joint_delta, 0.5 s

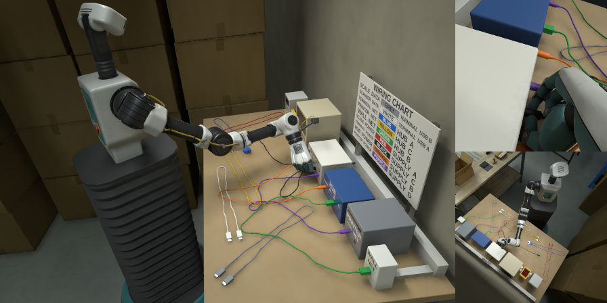R joints 47 7 41 -35 -91 131, 586 -428 870, 33 -19 -92, -61 -79 -6, 0, tips 15 35 106, 19 55 108, 7 45 63, -10 43 56, -22 42 51. Torso joints 370. Base. Camera -221 -1140 1658, 43 73 -53, 82 -56 -10

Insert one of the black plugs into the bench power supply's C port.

R500499502500498500507t501494500i500505500m500500500r500500500l501499500 B500500500
